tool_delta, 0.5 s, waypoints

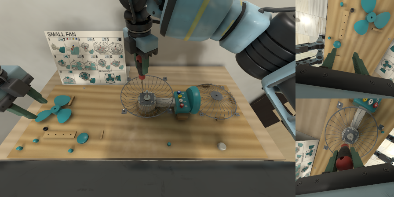R -22 254 319, 0 100 0, 61 0 -79, 32. L -352 290 169, 0 100 -1, 1 1 100, 46. Base. Head 0 55. Camera 516, 0 82 58, 100 0 0

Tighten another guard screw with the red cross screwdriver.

R498499500502501366468 L500500500 B499500500
